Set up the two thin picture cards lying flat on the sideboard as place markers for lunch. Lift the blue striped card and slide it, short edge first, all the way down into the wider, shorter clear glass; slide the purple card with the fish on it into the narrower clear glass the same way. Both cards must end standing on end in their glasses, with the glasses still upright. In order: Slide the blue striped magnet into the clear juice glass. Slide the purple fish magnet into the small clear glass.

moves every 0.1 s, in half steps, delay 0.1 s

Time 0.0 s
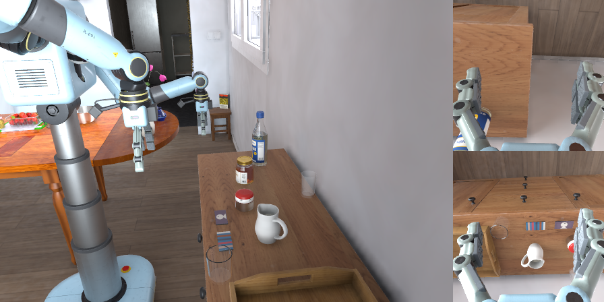C523 R447583436500600501490499599104e394481395 L471626603500600499490501600104e393582596

hold
R499496498500498500500 L500498500
R501488497502494499500 L503494501499500498500
R503488492503486496500 L509488500500500496500
R506492486502478495500 L514480502502500495500
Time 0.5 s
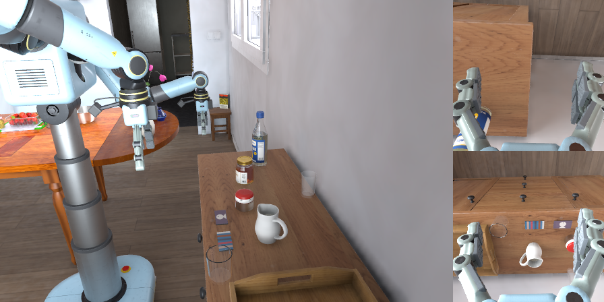C523 R447581435501600502486498599104e392482394 L472625603500600499490501600104e393582596

R509502482501470493500 L519472501501500493500
R513510482501466493493 L524466503502500490500
R516516483501464493500e450652481 L527462504502500490500
R519522485500462491487e459672494 L529460503502500490500
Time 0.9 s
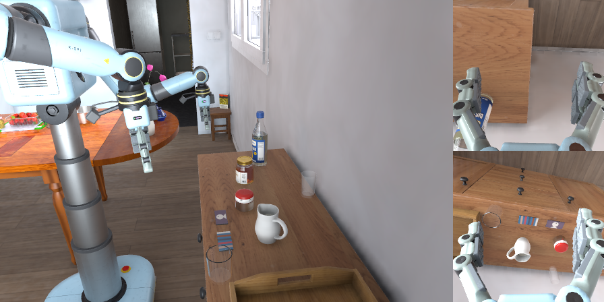C523 R450582431505600503464499593098e384498389 L476619604507600500490501600104e395581596

R525530492501462493500e477660516 L528458501501500488500
R529532494497462495489 L529458503501500488500
R534534500498462496500 L525460505501500488500
R540536504499462498487 L525456505501500488500
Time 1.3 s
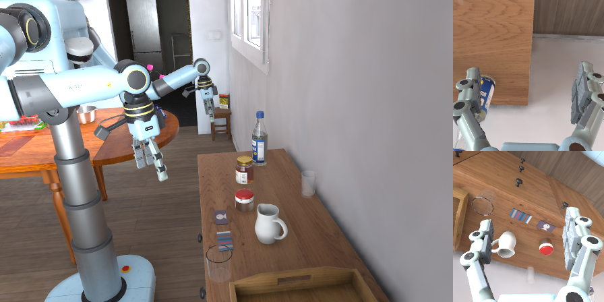C523 R455588429509599506439501579080e378532391 L482610604514599501490501600104e399579597

R547538505497464499500 L524456503501500488500
R556538507498464501487 L524456503502500490500
R561536509498462501500 L524456503502500490500
R563534508496462502490 L524456503502500487500
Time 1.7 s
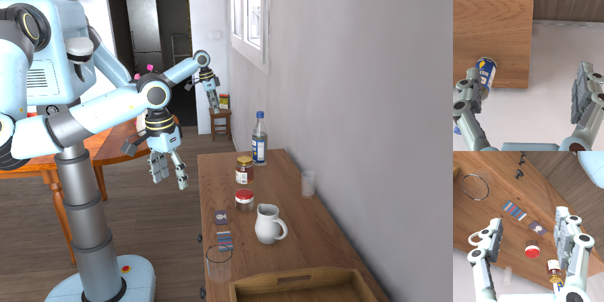C523 R466596430507599508420500559061e386557406 L488601605522597502490501600104e402577597

R563532508496462502500 L522456502502500487500
R563530508496462500497 L520454503501500488500
R561528509496462500500 L520454503501500488500
R557528511493462499500 L517454502501500488500
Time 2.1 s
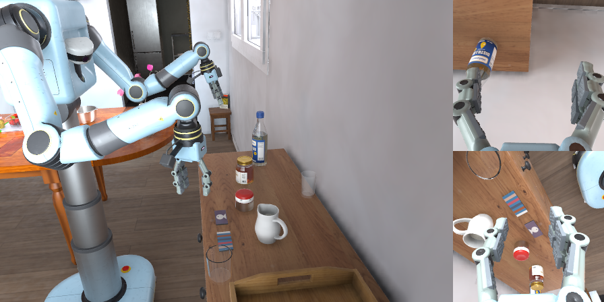C523 R480602431503600508406500534052e400567422 L492591605531595503490500600104e405575597

R551528512493462499500 L517454502501500488500
R548528514493462499500 L517456502502500490500
R541528515493464499500 L513462502502500490500
R537528515491468500500 L510468502501500493500
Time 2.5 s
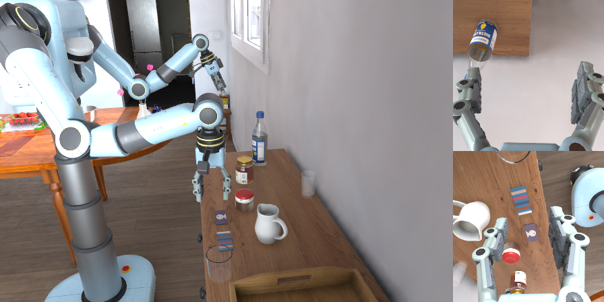C523 R491609434500600504400500507052e412568435 L496582606538592504490500600104e407572598

R526528511493474499500 L507476501500500496500
R515524508495484498500 L504484500500500496500
R506518503497492499500 L502492499
R502506499499498498500
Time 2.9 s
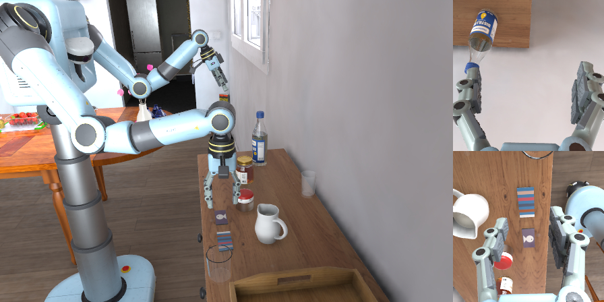C523 R496614436499600500400499490052e417568442 L498578606542591504490500600104e409571598

hold
hold
hold
R500504500 L498502501
R500514500e500514500 L498514501e500514500
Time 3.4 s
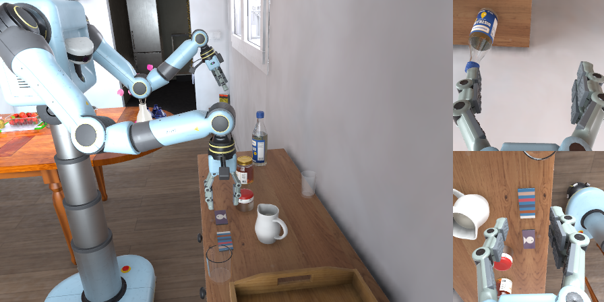C523 R496615436500600500401500490052e417568443 L498577606542591504490500600104e409571598

R498528501e500532500 L498530501e500530500
R498542501e500544500 L500544500e500544500
R500552500e500546500 L500552500e497548499
R500552500e500546500 L499550498e497548499
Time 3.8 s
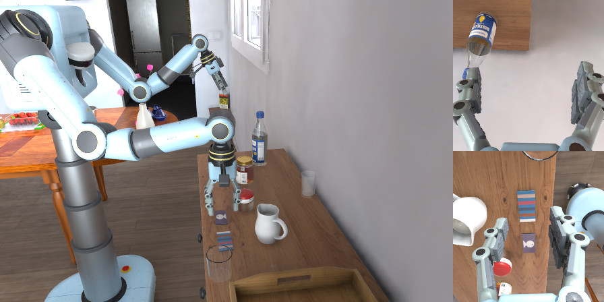C523 R496621436500600500401500490052e417574443 L498584606542591504490500600104e409577598

R500546500e500544500 L497546499e499546498
R500542500e500544500 L500542500e500544500
R500540500e499544498 L500540500e503542501
R498540501e499544498 L500540500e503542501
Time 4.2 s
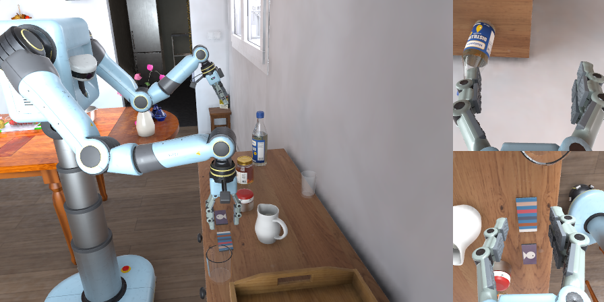C523 R496632436500600500401500490052e417583443 L498594606542591504490500600104e408587598

R497542499e499544498 L498542501e500544500
R499540498e499544498 L498540501e501544502
R500540500e502544499 L498540501e503544501
R500536500e501544497 L500536500e504542500
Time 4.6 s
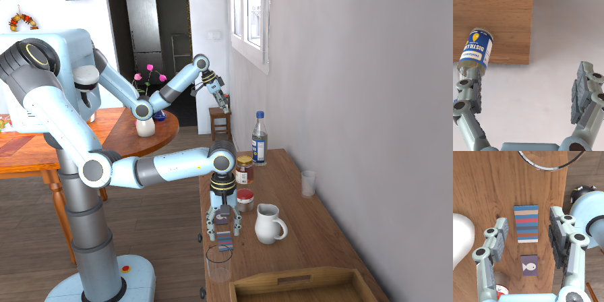C523 R496641436500600500401500490052e417593443 L498603606542591504490500600104e408596598

R500526500e501540497 L500526500e507536501
L499510498
hold
hold
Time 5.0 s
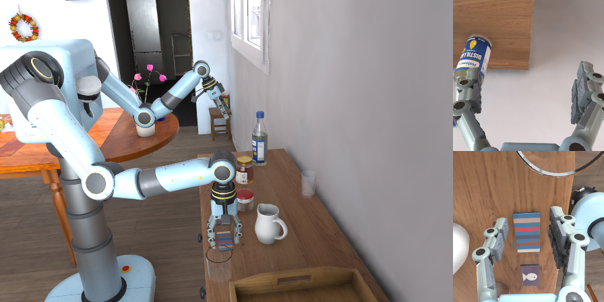C523 R496646436500600500401500490052e417600442 L498609606542591504490500600104e409603598

hold
hold
R503516496
R505528493
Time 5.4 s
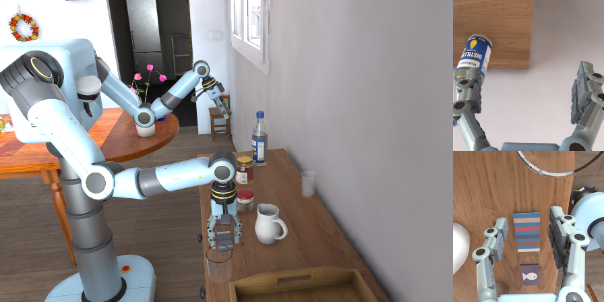C523 R496646436500600500401500490052e417600442 L498609606542591504490500600104e409603598

R503532494500498500500
R501526497
R500518500
R500508500
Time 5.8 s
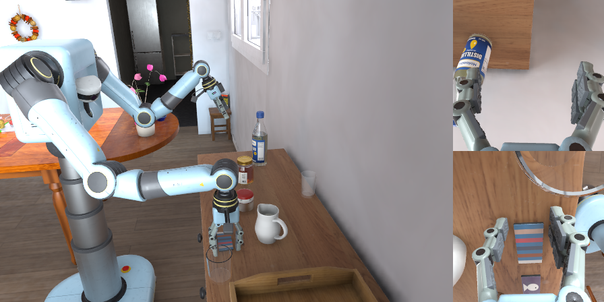C523 R497652435500600500401500489052e418600443 L498609606542591504490500600104e409603598

R500502500
R500502500500500500481
hold
R498502501500500500500
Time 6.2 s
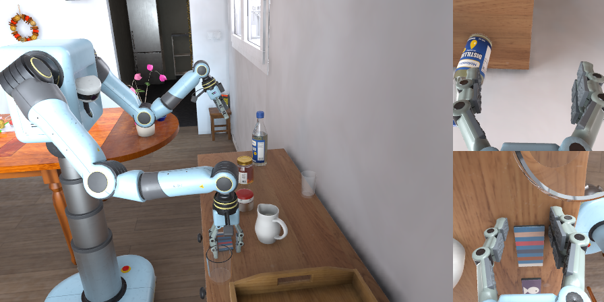C523 R497653435500600500401500489050e418600443 L498609606542591504490500600104e409603598

hold
hold
hold
R497502499500500500490
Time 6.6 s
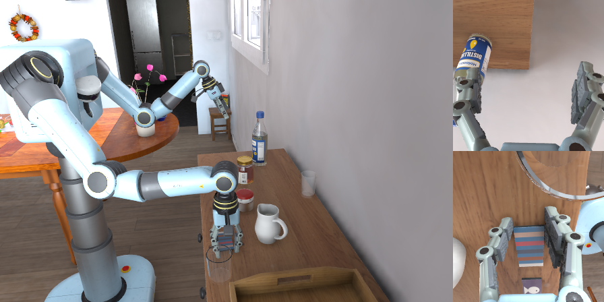C523 R497653435500600500401500489040e418600443 L498609606542591504490500600104e409603598

hold
hold
hold
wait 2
R497490499498500501500
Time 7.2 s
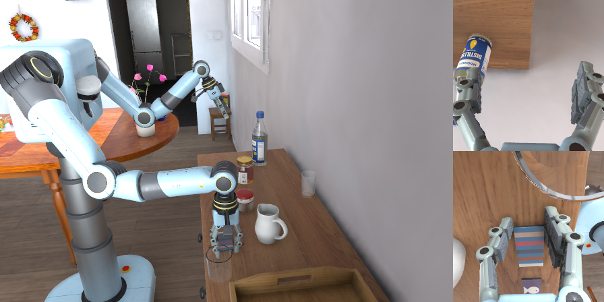C523 R497653435500600500401500489040e418600443 L498609606542591504490500600104e409603598

R495476498495500503500
R490462494487502505500
R484454490476504506500
R481458490467504506500
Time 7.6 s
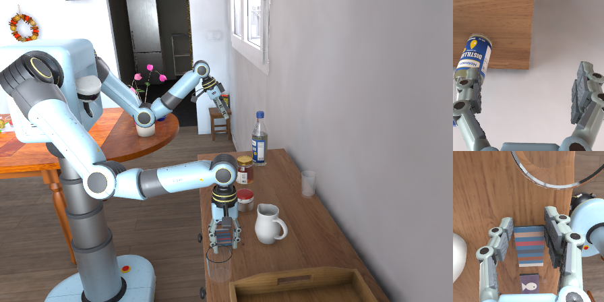C523 R495647434498600493401498490040e418600443 L498609606542591504490500600104e409603598

R481466490463504506500
R486470491462504504500
R490468494461502502500
R493464495460502501500
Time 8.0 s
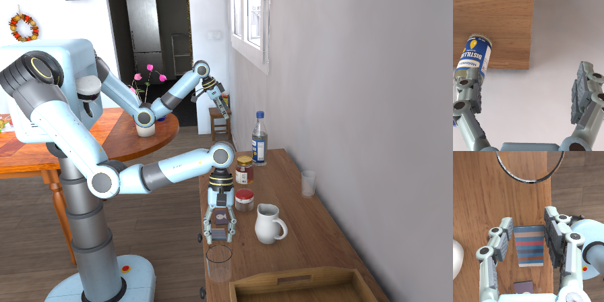C523 R492640432495595468400492494040e417603449 L498609606542591504490500600104e409603598

R495460496461502498500
R497458495460500496500
R499454494459498494500
R500452491459498494500
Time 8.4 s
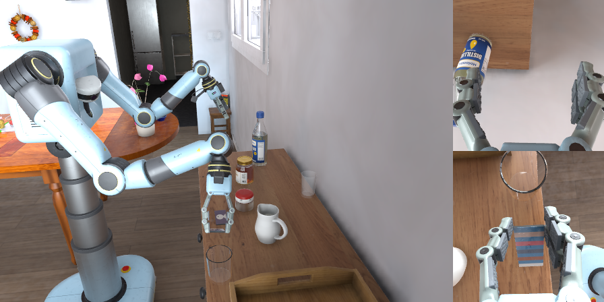C523 R491632430496582442400493497040e417606459 L498609606542591504490500600104e409603598

R502450487461498495500
R502450483461496495500
R503448480459496494500
R501450477459496494500
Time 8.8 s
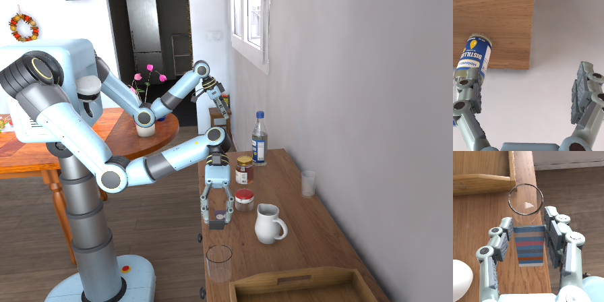C523 R492622427500563422400495496040e416608466 L498609606542591504490500600104e409603598

R501454475461496493500
R499458471461498493500
R500460469459498494500
R500466469460496496500
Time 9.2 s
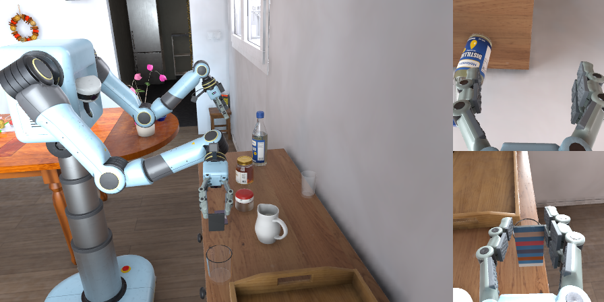C523 R492612422503538408400498496040e413610469 L498609606542591504490500600104e409603598

R499474467461494495500
R499488467463494494500
R499502471469496496500
R499516480478496498500
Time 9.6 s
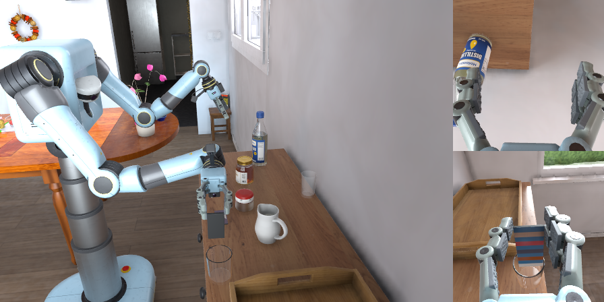C523 R491608415507511401400500493040e409612467 L498609606542591504490500600104e409603598

R499522489488498499500
R498516496
hold
hold
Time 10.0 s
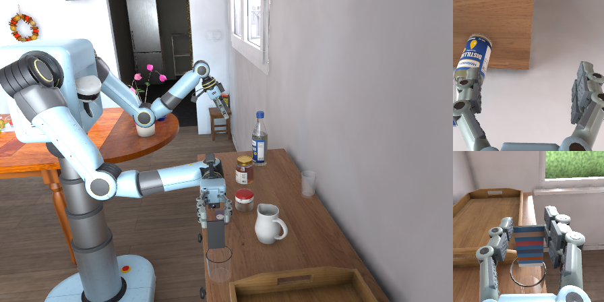C523 R491611413508503400400500492040e407613465 L498609606542591504490500600104e409603598

hold
R504504503
R506510503
R506518503
R503524501
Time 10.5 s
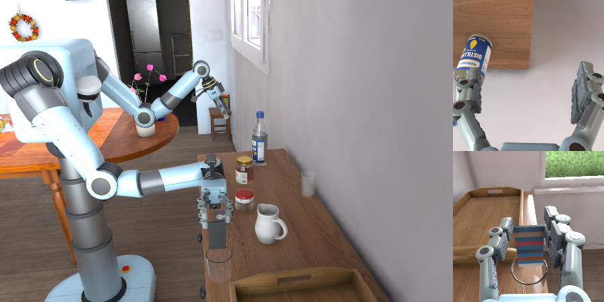C523 R492613413508504400400500492040e408613466 L498609606542591504490500600104e409603598

R500532500
R499542498
R499548498
R498546496
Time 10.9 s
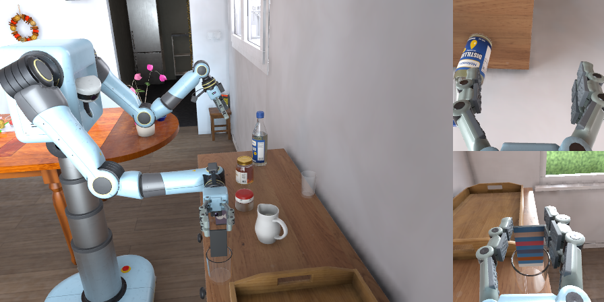C523 R493620413508504400400500492040e409612467 L498609606542591504490500600104e409603598

R498538496
R499530498
R500520500
R500514500500498500500
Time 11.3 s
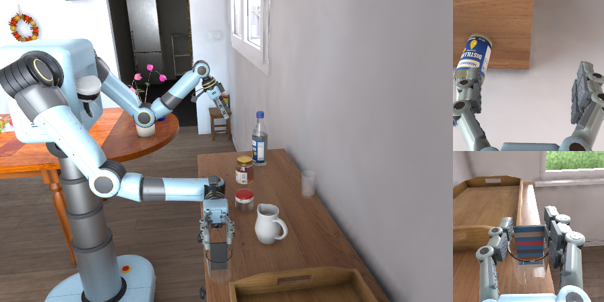C523 R492628413508504400400500492040e409612467 L498609606542591504490500600104e409603598

hold
R499504498500500500511
hold
hold
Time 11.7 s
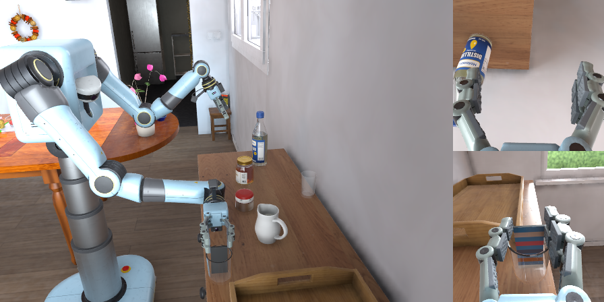C523 R493630413509504400400500491041e410612467 L498609606542591504490500600104e409603598

hold
hold
hold
hold
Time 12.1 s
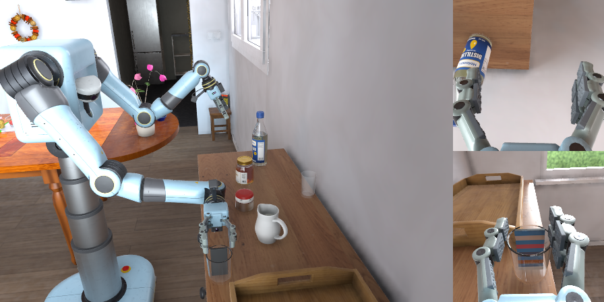C523 R493631412508504400400500492051e410612467 L498609606542591504490500600104e409603598

hold
R499488503502500499500
R497478508505502497500
R497476520514504497500
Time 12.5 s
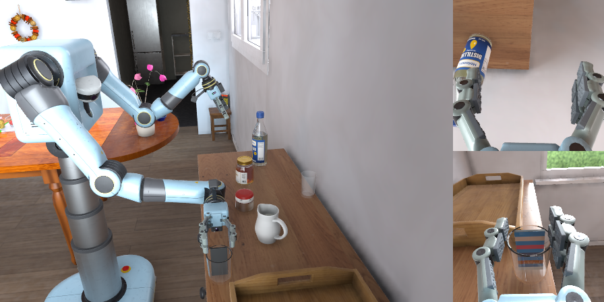C523 R493630413508504400400500492051e410612467 L498609606542591504490500600104e409603598

R497484533523504497500
R499498541532506497500
R501514545538506499500
R504522543538504499500
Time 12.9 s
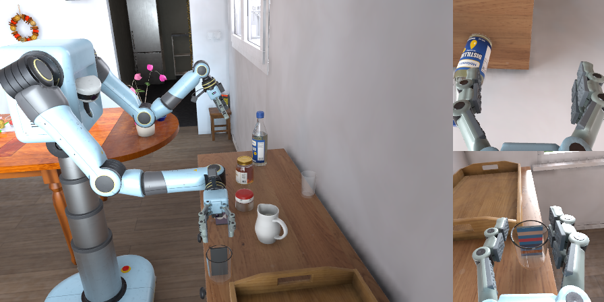C523 R492627419506520402400503495051e409612470 L498609606542591504490500600104e409603598

R505528540538502500500
R507528539538500500500
R509528538538498500500
R510530536538498503500
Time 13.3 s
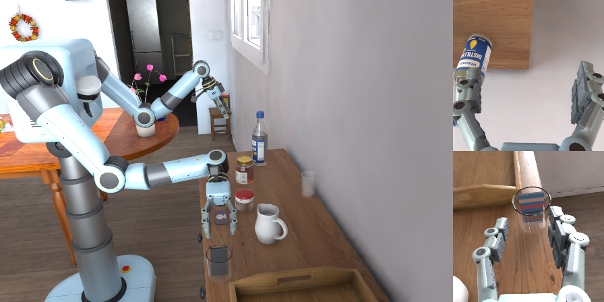C523 R494632428505546412400505498051e412611472 L498609606542591504490500600104e409603598

R509528534538498503500
R508526532539496502500
R508522532539496502500
R508520532539496502500
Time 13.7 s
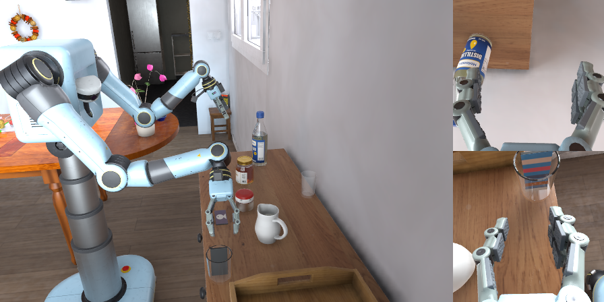C523 R496639435506569428400505497051e414609471 L498609606542591504490500600104e409603598

R504518534538496503497
R501516538538496503497
R501510540539496502500
R496506545539496502500
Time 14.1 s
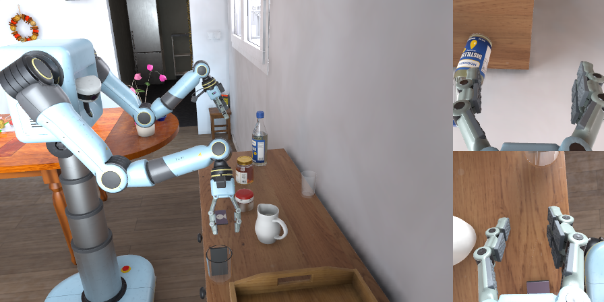C523 R497643443506586450400504495048e415608467 L498609606542591504490500600104e409603598

R493504551539494505500
R490502555538494507500
R487500558538496507500
R483502558535496507500
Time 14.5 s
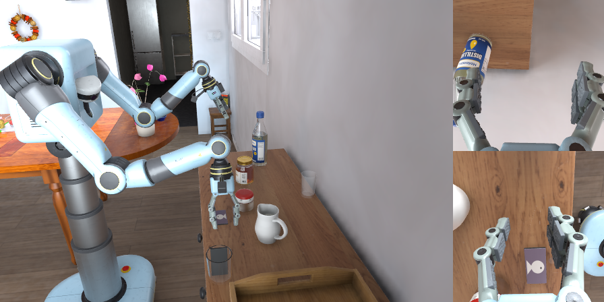C523 R496644454505597476400503492048e416607463 L498609606542591504490500600104e409603598

R483504554531496507500
R486508539522498507500
R491512522513500504500
R495510512
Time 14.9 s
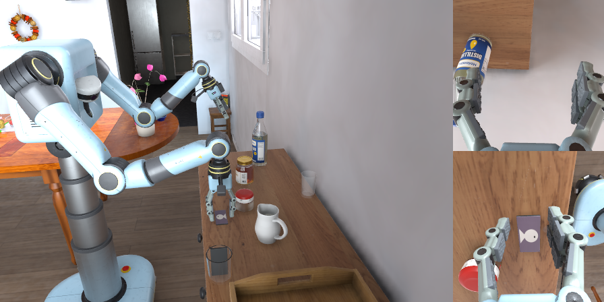C523 R493645465501600497401501489048e416607462 L498609606542591504490500600104e409603598

hold
hold
hold
R502506495
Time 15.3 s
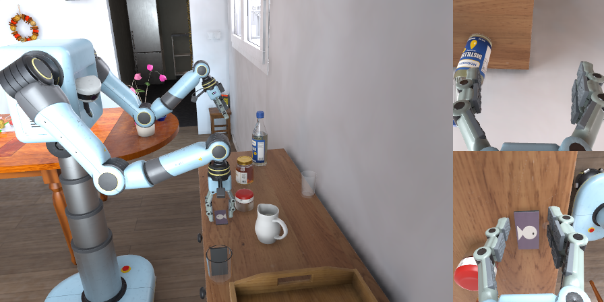C523 R493646467501600500401501490048e415608463 L498609606542591504490500600104e409603598

R503514492
R504518491
R503522494
R503520496
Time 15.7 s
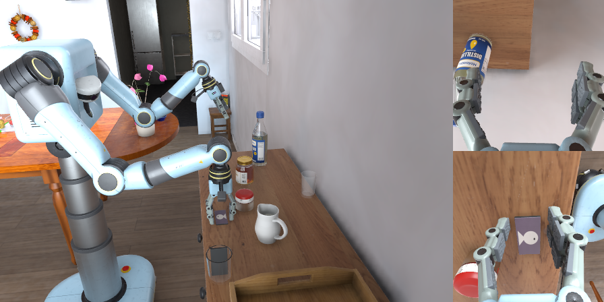C523 R493649465500600500401500490048e415608462 L498609606542591504490500600104e409603598

R501520497
R500512500500500500500
R498508501
R500502500
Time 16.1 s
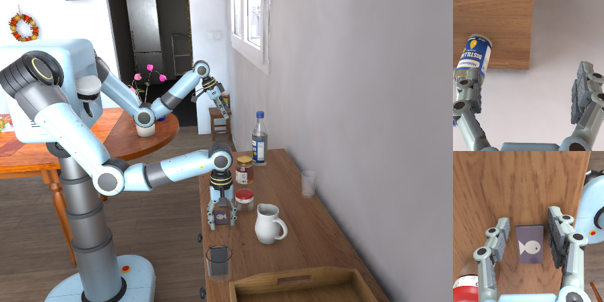C523 R494653465500600500401500490048e415608462 L498609606542591504490500600104e409603598

hold
hold
R500498500500500500482
hold
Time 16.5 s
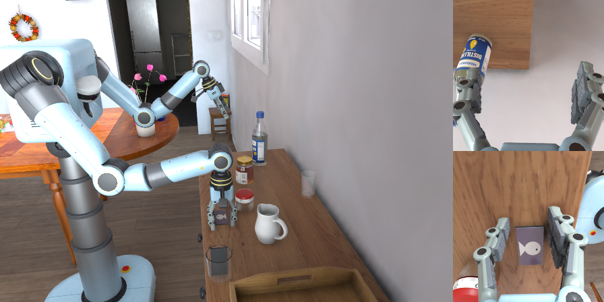C523 R494653465500600500401500490048e415608462 L498609606542591504490500600104e409603598

hold
R498500501
hold
hold
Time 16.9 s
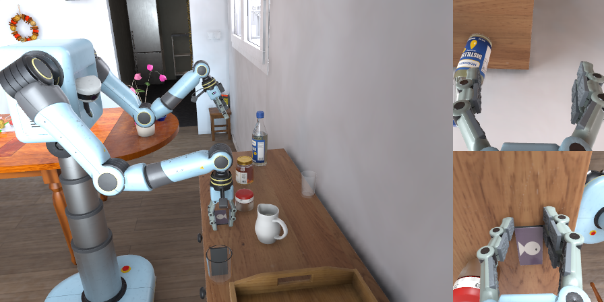C523 R494653465500600500401500490038e415608462 L498609606542591504490500600104e409603598

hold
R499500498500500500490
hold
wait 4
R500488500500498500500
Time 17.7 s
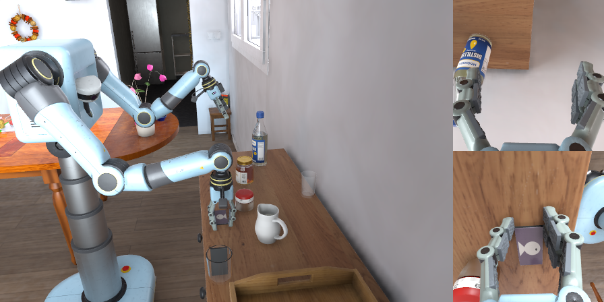C523 R494653465500600500401500490037e415608462 L498609606542591504490500600104e409603598

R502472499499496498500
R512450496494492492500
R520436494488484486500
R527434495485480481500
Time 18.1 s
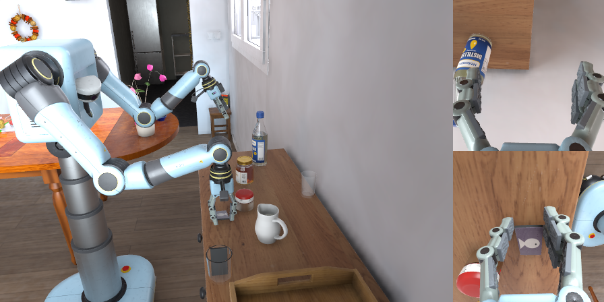C523 R495646464504600497401504485039e415607462 L498609606542591504490500600104e409603598

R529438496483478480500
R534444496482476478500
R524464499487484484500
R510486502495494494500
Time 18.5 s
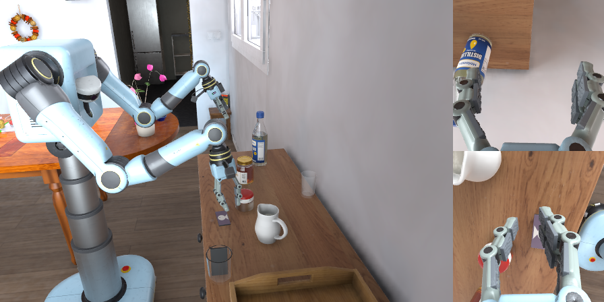C523 R502633463520597487407515468028e416607464 L498609606542591504490500600104e409603598

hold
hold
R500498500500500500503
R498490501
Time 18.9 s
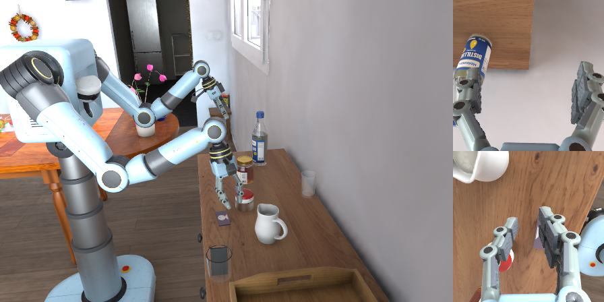C523 R503632463522597486407516467028e417607465 L498609606542591504490500600104e409603598

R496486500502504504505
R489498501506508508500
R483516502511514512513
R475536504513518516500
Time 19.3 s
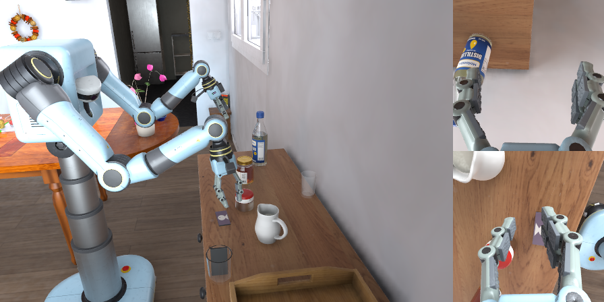C523 R501632464517598488405513471036e418606465 L498609606542591504490500600104e409603598

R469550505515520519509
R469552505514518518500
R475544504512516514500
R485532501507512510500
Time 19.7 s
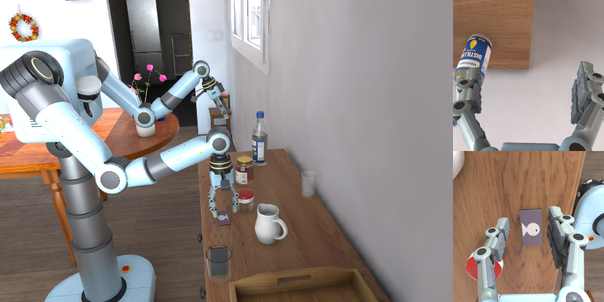C523 R495642465504600497401503485049e417607463 L498609606542591504490500600104e409603598

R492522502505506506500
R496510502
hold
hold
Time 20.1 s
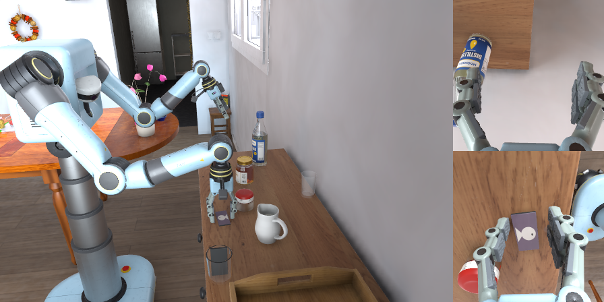C523 R494646465500600500401500489049e416607461 L498609606542591504490500600104e409603598

hold
R500500500
R502504499500498500500
R505510497500494500500
R509514495500490500500
R511518494500488500500
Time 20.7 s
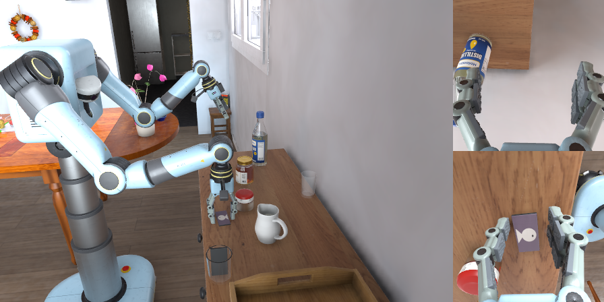C523 R494647465500600500401500487049e417607461 L498609606542591504490500600104e409603598

R507520496
R504522498499496498500
R500518500
R500510500
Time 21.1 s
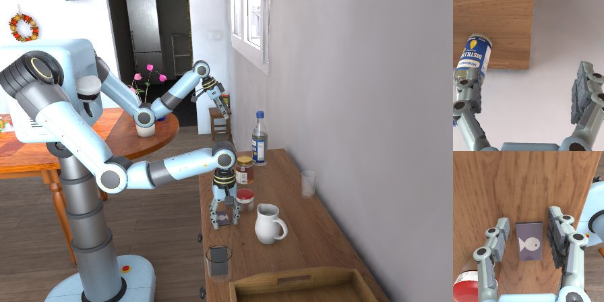C523 R496652464500600500402500482049e417606462 L498609606542591504490500600104e409603598

R498504501
hold
hold
hold
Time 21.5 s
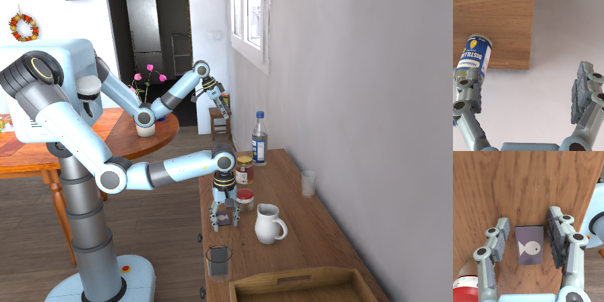C523 R496653464500600500402500481049e417606462 L498609606542591504490500600104e409603598

R500498500500500500481
hold
hold
hold
hold
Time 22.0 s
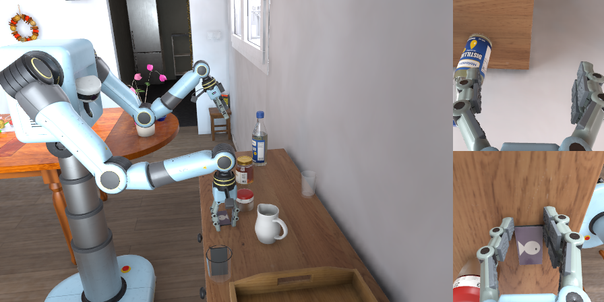C523 R496653464500600500402500481038e417606462 L498609606542591504490500600104e409603598

hold
R500500500500500500490
hold
hold
